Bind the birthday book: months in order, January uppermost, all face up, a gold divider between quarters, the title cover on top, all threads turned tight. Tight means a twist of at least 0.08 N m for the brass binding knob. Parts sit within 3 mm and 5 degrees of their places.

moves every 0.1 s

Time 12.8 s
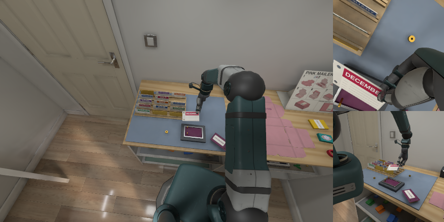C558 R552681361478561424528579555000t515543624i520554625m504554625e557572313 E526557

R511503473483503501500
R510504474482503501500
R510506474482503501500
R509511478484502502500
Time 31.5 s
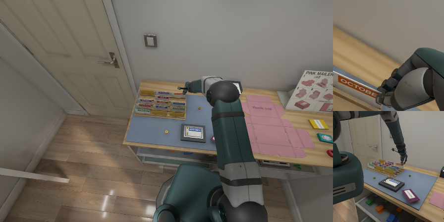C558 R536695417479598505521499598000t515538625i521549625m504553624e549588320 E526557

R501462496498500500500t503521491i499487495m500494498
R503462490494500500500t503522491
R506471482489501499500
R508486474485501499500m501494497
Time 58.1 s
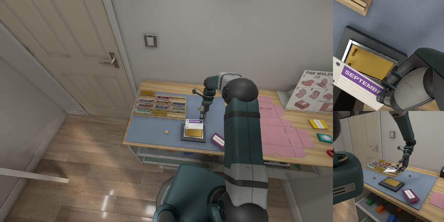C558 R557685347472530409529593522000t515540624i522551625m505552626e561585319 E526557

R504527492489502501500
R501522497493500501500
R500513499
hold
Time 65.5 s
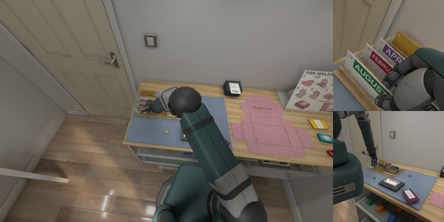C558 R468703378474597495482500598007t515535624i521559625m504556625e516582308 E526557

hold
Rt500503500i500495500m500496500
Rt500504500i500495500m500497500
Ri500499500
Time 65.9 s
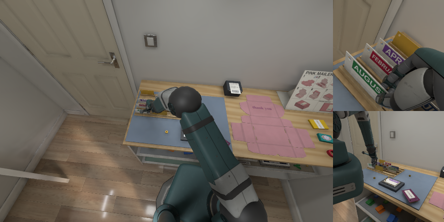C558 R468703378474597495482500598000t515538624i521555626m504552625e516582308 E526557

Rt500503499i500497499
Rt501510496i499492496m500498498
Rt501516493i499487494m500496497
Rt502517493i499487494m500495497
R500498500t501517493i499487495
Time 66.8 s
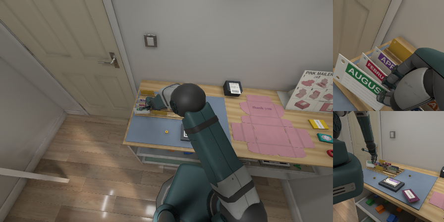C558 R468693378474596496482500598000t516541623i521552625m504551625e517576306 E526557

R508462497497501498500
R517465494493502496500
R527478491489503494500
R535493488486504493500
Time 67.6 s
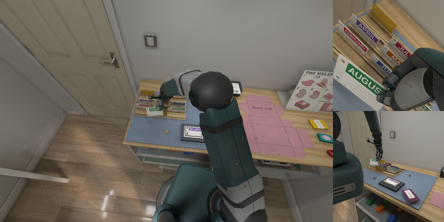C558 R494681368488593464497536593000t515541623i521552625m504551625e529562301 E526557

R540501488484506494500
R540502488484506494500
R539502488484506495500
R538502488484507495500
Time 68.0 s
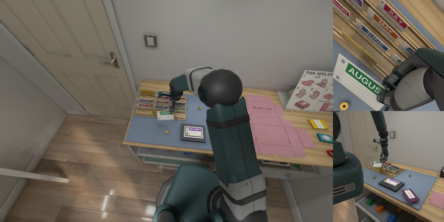C558 R511682362491582444509557582000t515541623i521552625m504551625e535563304 E526557

R539502488483507496500
R539502488483507496500
R538501488484507497500
R537502487484508497500
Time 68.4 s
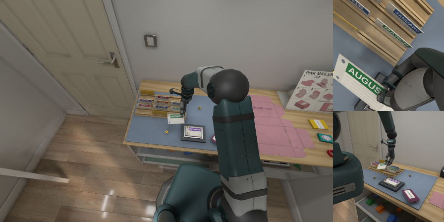C558 R529682356488567427521574564000t515541623i521552625m504551625e542566308 E526557

R536502487484508498500
R535503487484508498500
R535502487485508499500
R535502487485509499500
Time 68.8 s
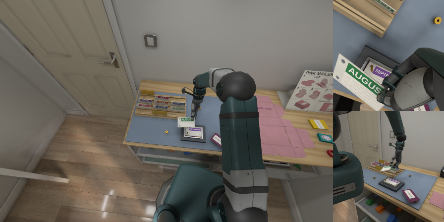C558 R545682350479548415530586541000t515541623i521552625m504551625e551572313 E526557

R534504488484509500500
R531507489485508501500
R524515491486506501500
R515524494487504501500
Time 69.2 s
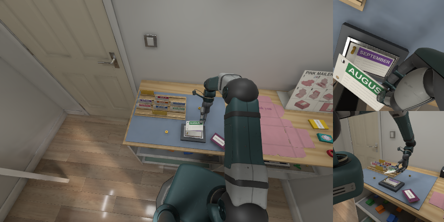C558 R557686346469528409533593518000t515541623i521552625m504551625e561583319 E526557

R506526497490502501500
R501522499494501500500
R499512499497500500500
R499504500
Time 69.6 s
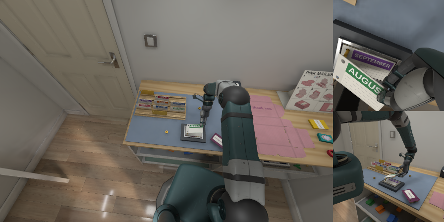C558 R558694345467520408532594509000t515541623i521552625m504551625e563596322 E526557

hold
R500500500
hold
R500500500502498501500
R500501501503496503500
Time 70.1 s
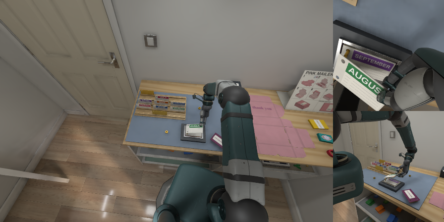C558 R558694345468521407531594511000t515541623i521552625m504551625e563596322 E526557

R500502501503496503500
R500502501503496503500
R501502500
R501502500t500516493i500489495m500494497
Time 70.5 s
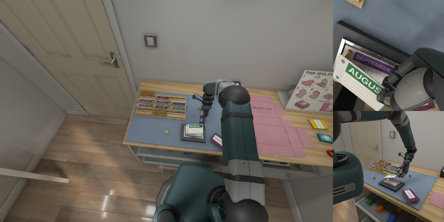C558 R558695345472523407527595516000t515541623i521552625m504551625e562595322 E526557

R500504500
R500505500
R501505500
R501505500
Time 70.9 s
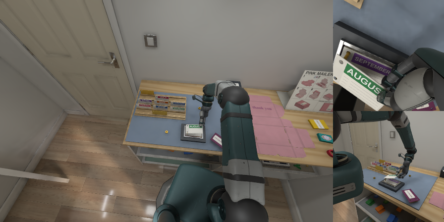C558 R558697345472523407527595516000t515540623i522552625m503551625e563596323 E526557

R501506499
R500507498
R500509499
R499509501
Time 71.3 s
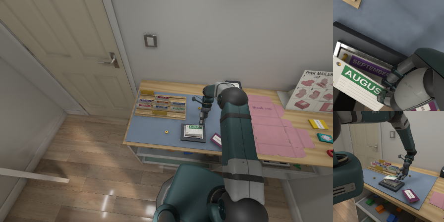C558 R559700345472523407527595516000t515541623i522551624m503552625e563599323 E526557

R499506501
Ri498491497m502491496
hold
hold
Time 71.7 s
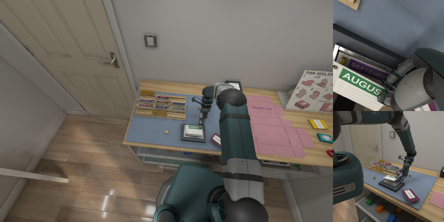C558 R558701345472523407527595516000t514541623i522551625m505553626e563600323 E526557

R500495500
R500491500
R500489500t503516494i499491496
R500489500
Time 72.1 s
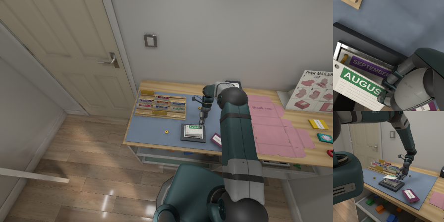C558 R558698345472523407527595516000t514540623i522551625m505552626e563598323 E526557

R500489500
R500490500
R500494500
hold
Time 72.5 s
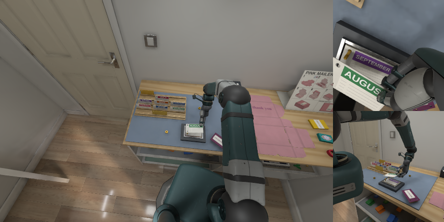C558 R558694345472524407527595516000t515540623i522551625m505552626e562594322 E526557

hold
R501503500502499501500
R502505499504499501500
R502506499505499501500
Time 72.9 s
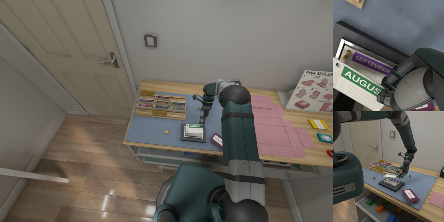C558 R559696345473526407526595519000t515540623i522551625m505552626e563594322 E526557

R502506500504499501500
R501505500
R501504500501500500500
R500504500
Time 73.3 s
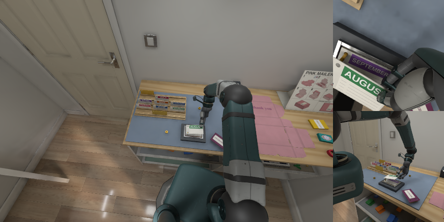C558 R559698345474529408525594523000t515540623i522551625m505552626e563593322 E526557

R500505500
R500505501
R501506501
R501506499t503516494m500492495
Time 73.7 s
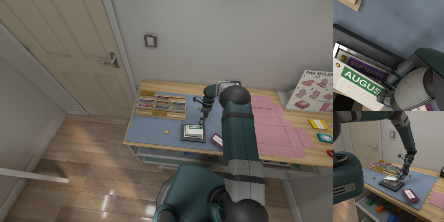C558 R559700345474529408525594523000t515540623i522551625m505552626e563595322 E526557

R500506498
R499505499
R499504500
R500503500
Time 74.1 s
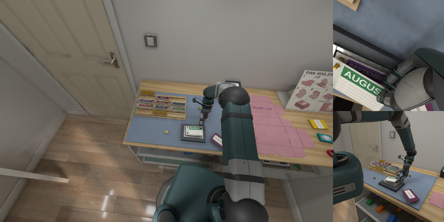C558 R559703345474529408525594523000t515540623i522551625m505552625e563597323 E526557

R500501500
hold
hold
R500499500504500500500t502508497i499495498m500496498
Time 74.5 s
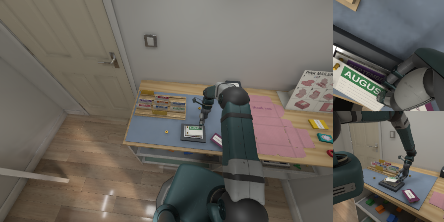C558 R559703345474530408525594523000t515540623i522551625m505552625e563597323 E526557

R500498499509500499500t501500500i500499500m500499500
R500497498513500499500t500498500i500502500m500502500
R500499497515500498500t500496500i500504500m500504500
R500500496515501498500t500494500i500509500m500509500
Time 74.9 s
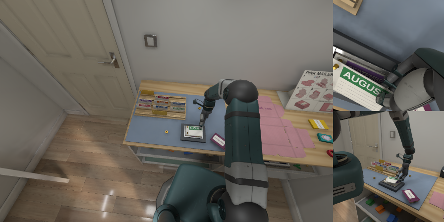C558 R559703345474548416527587541003t515537624i522554625m506555625e563586319 E526557

R502501496513501498500t500493500m499508500
R507500497509502499500t500497501i499505500m499505500
R512499497506503499500
R515499497504504500500
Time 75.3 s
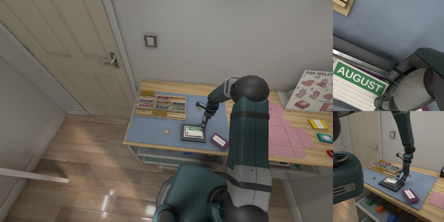C558 R563704343472559424530581551014t515533625i521561625m505561625e565578316 E526557

R517498498504504499500
R515491502508504499500
R512484507513503498500t500499500i500502500m500501500
R505477513515501497500
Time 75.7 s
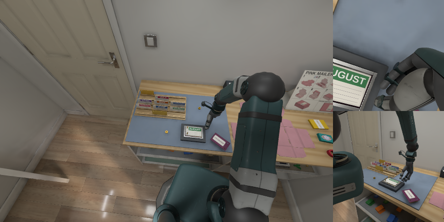C558 R569699346470570435535571561014t515533625i521561625m505561625e568571311 E526557

R497474519515499497500i500501500
R485479523513496498500
R475487526511493498500
R468490528510492499500
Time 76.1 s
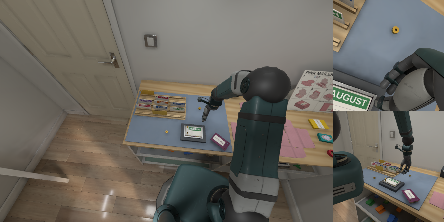C558 R562691357477582448531557576015t515532625i521562625m505562625e563563306 E526557

R464490530511492499500
R463491532512493499500
R463492532512494500500
R463494532512494500500
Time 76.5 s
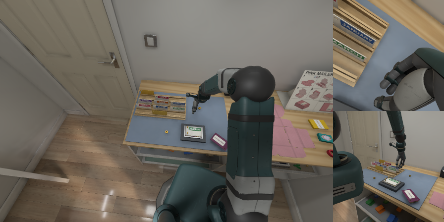C558 R546688371482590460523543587015t515532625i521562625m505562625e554562307 E526557

R462496532512494501500
R462498531512494501500
R463501531512494501500
R463504531512495502500
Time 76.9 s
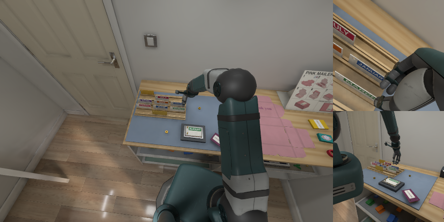C558 R530688386484596475514527595015t515532625i521562625m505562625e547566309 E526557

R463506531511496502500
R463509531511496503500
R464511531512496503500
R466511530512496503500
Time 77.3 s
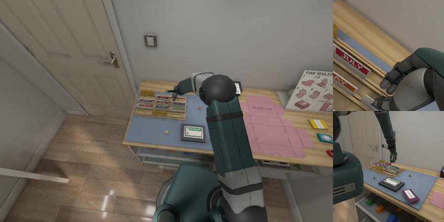C558 R514692400481598490506511599015t515532625i521562625m505562625e540575313 E526557

R468511527511497503500
R475509522508498503500
R482506516506499502500
R491503508
